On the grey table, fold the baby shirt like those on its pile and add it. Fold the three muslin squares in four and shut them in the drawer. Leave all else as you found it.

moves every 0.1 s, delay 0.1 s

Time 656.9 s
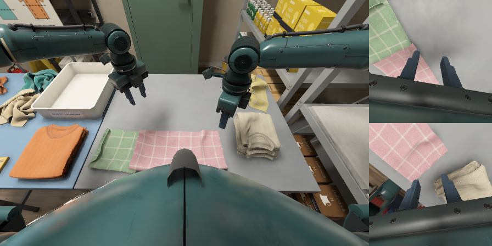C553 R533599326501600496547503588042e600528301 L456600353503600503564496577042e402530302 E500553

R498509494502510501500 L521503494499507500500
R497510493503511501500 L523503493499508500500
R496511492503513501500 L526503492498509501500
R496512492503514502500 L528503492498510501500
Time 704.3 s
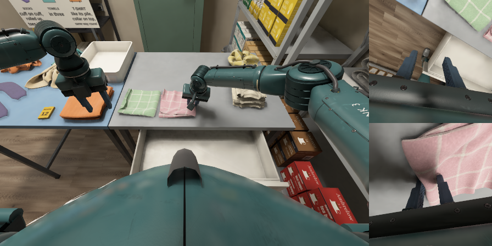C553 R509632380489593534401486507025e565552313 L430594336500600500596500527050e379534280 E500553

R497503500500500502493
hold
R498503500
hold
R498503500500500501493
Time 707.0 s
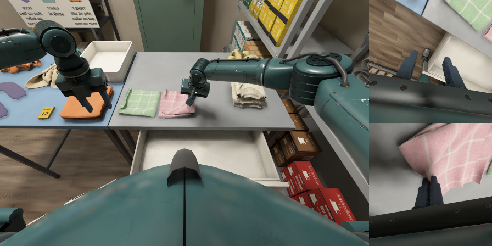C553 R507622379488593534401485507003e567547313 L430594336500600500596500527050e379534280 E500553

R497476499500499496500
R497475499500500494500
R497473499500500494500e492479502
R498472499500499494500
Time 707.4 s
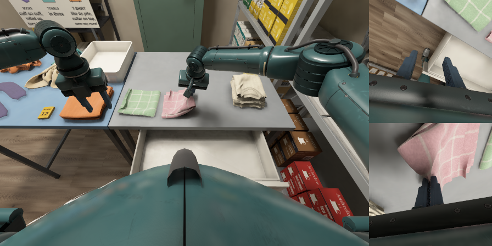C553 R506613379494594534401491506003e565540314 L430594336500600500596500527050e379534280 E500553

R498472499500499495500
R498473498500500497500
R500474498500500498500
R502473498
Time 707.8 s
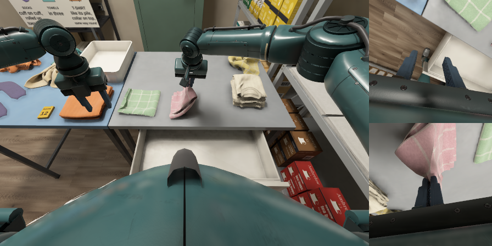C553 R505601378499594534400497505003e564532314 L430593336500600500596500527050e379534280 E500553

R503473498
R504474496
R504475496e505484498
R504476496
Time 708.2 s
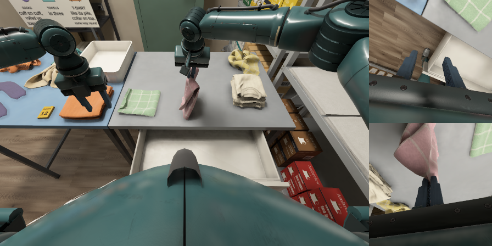C553 R507588377500594534400498505003e566526313 L430593336500600500596500527050e379534280 E500553

R503480496
R502485497
R502492499
R501497500
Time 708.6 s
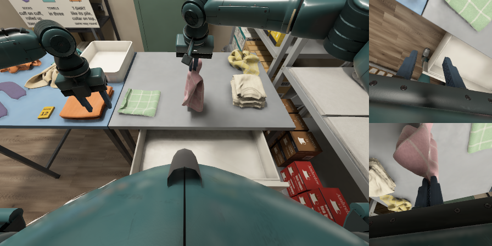C553 R508581376499594534400498505003e568523312 L430594336500600500596500527050e379534280 E500553

hold
hold
hold
hold
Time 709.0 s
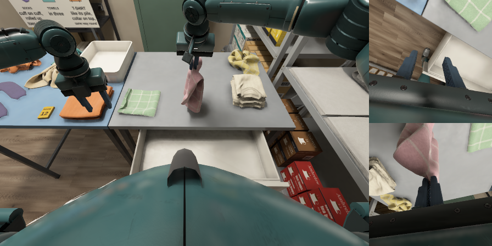C553 R508581376499594534400498505003e568523312 L430594336500600500596500527050e379534280 E500553

hold
hold
hold
hold
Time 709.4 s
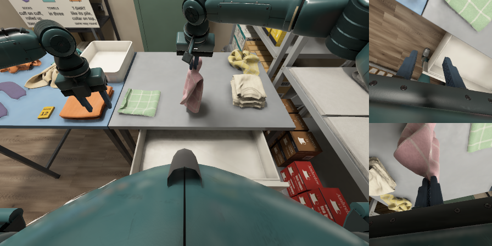C553 R508581376500594534400498505003e568523312 L430594336500600500596500527050e379534280 E500553

hold
hold
hold
hold
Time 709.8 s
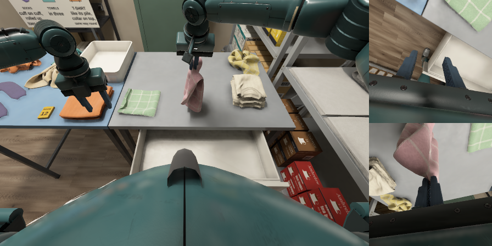C553 R508581376500594534400498505003e568523312 L430594336500600500596500527050e379534280 E500553

hold
hold
hold
hold
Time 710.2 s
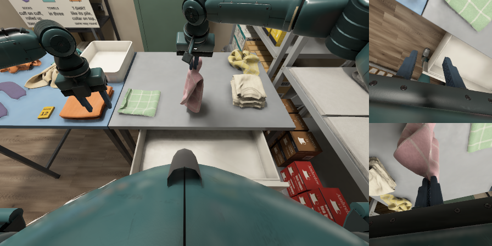C553 R508581376500594534400498505003e568523312 L430594336500600500596500527050e379534280 E500553

hold
R499500490
R499501479500499500500
R498501470501499499500
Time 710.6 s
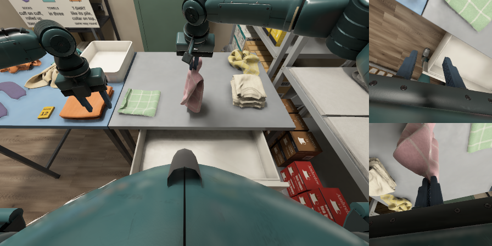C553 R508581373499594534400497505003e571522311 L430594336500600500596500527050e379534280 E500553

R498501465501499499500e513490495
R497501461500498499500e511489495
R498502459500498499500e511491495
R498502457501498499500e509491495
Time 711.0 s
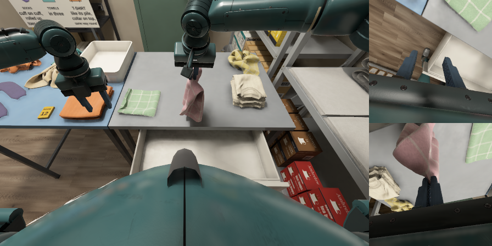C553 R507582355500593536400499502003e576518310 L430594336500600500596500527050e379534280 E500553

R498502456
R497502458500499499500
R497503461500498499500
R498503465
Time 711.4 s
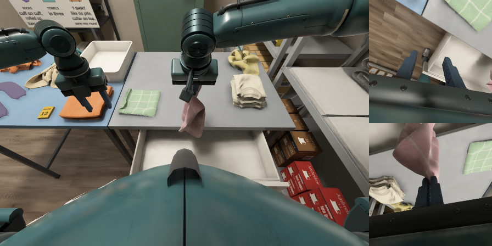C553 R506583339500593537400500501003e578515308 L430593336500600500596500527050e379534280 E500553

R499503470
R499503476500499500500
R499504483500499499500
R500507489
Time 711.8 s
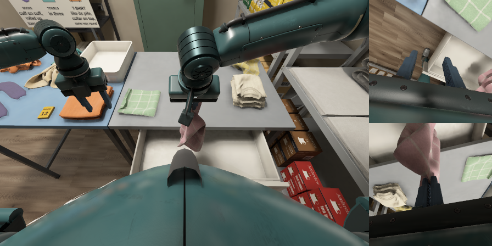C553 R505584327499593538400500499003e578514308 L430593336500600500596500527050e379534280 E500553

R501511493e497501501
R501517495
R501521496
R501525496
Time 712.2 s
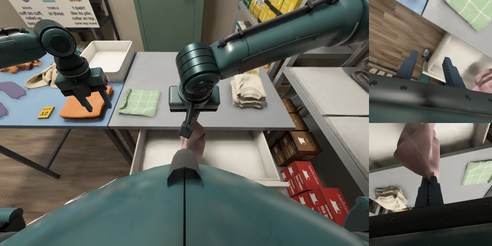C553 R505591324500593537400500499003e576517309 L430593336500600500596500527050e379534280 E500553

R501528497
R501529497
R501529497
R501527497
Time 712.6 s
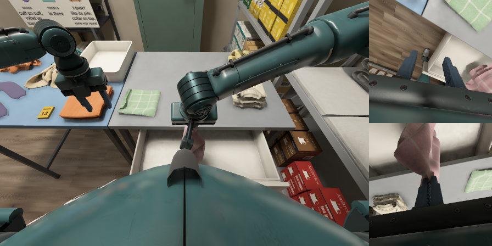C553 R506602323500593537400500499003e575524311 L430593336500600500596500527050e379534280 E500553

R501526498
R501521498
R500516499
R500509499
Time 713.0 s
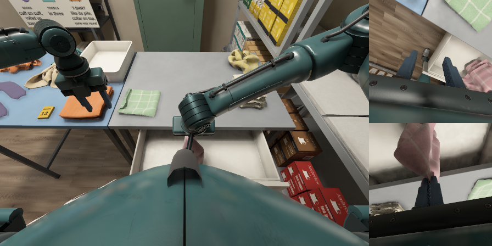C553 R506612322500593537400501499003e573530312 L430593336500600500596500527050e379534280 E500553

hold
hold
hold
hold
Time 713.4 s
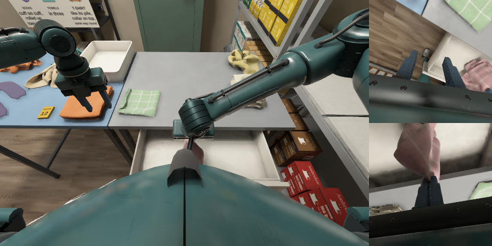C553 R506614321500593537400500499003e573531313 L430593336500600500596500527050e379534280 E500553

hold
hold
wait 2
R505501501500500501500
R510502500
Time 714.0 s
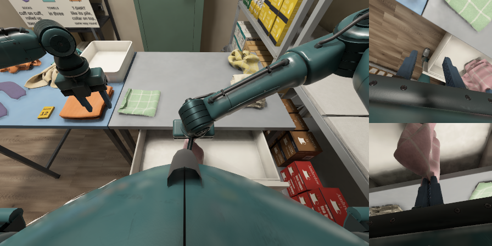C553 R506614321500593537400500499003e574531312 L430593336500600500596500527050e379534280 E500553

R514504500
R516504500
R517505500500500501500e517499495
R518505500e518499494
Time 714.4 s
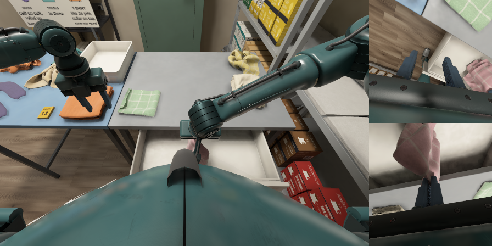C553 R513616322498593537400499499003e581531311 L430593336500600500596500527050e379534280 E500553

R519506500500500501500e517499494
R518507500e519501494
R518509500500499501500
R519511500500499502500
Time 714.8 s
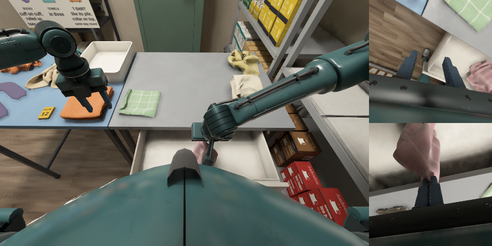C553 R521620322497593537400497498003e589533308 L430594336500600500596500527050e379534280 E500553

R520510501500500502500
R520511500500500502500
R520513499
R520515500501500501500e522515487
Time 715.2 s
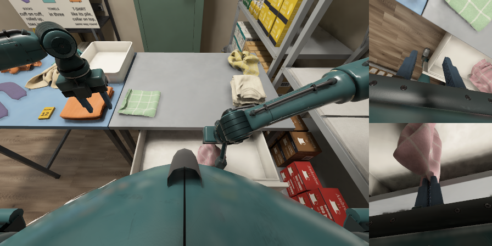C553 R529624322494593537400495498003e598535303 L430594336500600500596500527050e379534280 E500553

R521516500501500502500e526520483 Le500500500
R521516500e527521480
R521516501501499502500e524519479
R521517501e520514481
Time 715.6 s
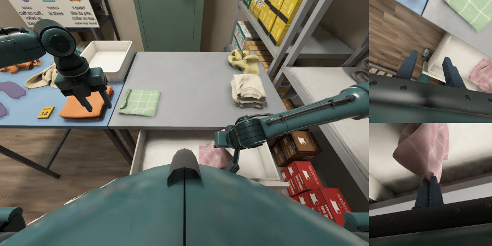C553 R538630322492592538400493497003e608543295 L430593336500600500596500527050e379534280 E500553

R520517500501500501500e519513481
R520517500501500502500e518514479
R520517501501500502500e516512480
R520516501501500502500
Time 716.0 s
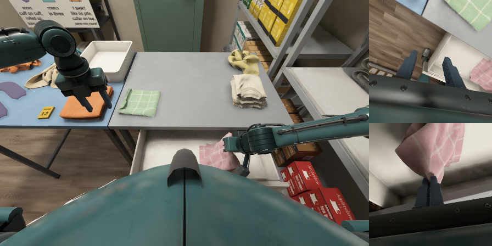C553 R548639322489591539401490497003e616548287 L430594336500600500596500527050e379534280 E500553

R519516500
R518515500501500501500e510507485
R517515500501500502500e511508483
R516514500e509507485
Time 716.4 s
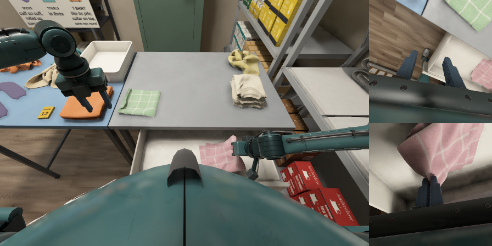C553 R555644322488591540401488497003e621551280 L430594336500600500596500527050e379534280 E500553

R515514500500499502500
R514514501
R513512500500500501500
R510509500500500501500
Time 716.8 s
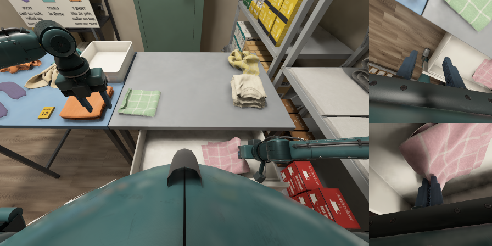C553 R562651322485590540401486496003e623553276 L430594336500600500596500527050e379534280 E500553

R505505500
R502502500
hold
hold
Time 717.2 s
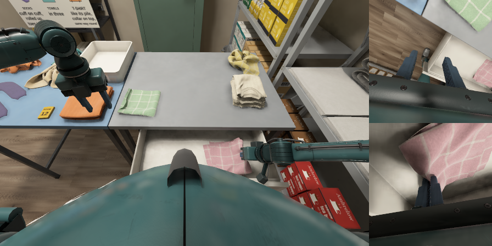C553 R564653322484590540401485495003e623553276 L430594336500600500596500527050e379534280 E500553

hold
R497501500500500502500
R495502501500499504500
R493503501500499505500
R492503501500499505500
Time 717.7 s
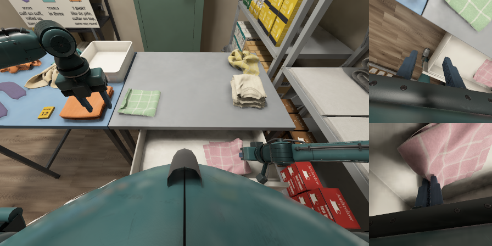C553 R561654322479589540402480494003e623554276 L430594336500600500596500527050e379534280 E500553

R492504501500499506500
R493505501500499506500
R493505501500498506500
R492506501501498507500
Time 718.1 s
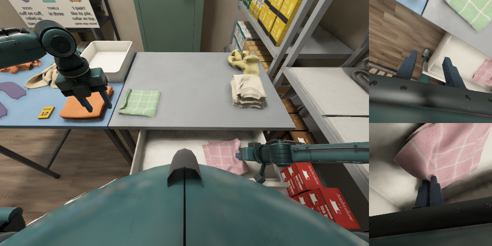C553 R559655323472587539404472493003e622556276 L430594336500600500596500527050e379534280 E500553

R492507501500499507500
R493507501500499507500
R494505501500499506500
R495504500500499505500
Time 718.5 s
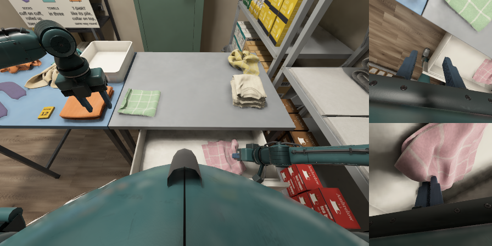C553 R556658323462584539408462491003e622558275 L430594336500600500596500527050e379534280 E500553

R497503500
R499502500
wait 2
R500501500500500500505
hold
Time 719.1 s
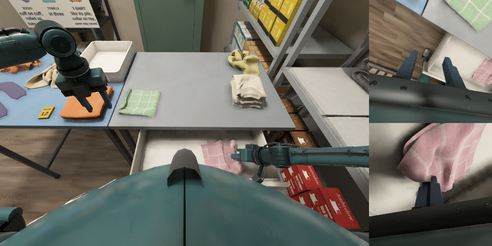C553 R555658323460583539409461490003e622559275 L430594336500600500596500527050e379534280 E500553

R500501500500500500508
hold
hold
hold
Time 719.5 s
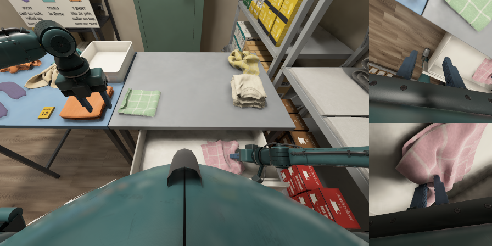C553 R555659323460583539409461490014e622559275 L430594336500600500596500527050e379534280 E500553

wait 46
R501500500500500500507
hold
R503499500500500500505
R505496499
R506492499500500500503
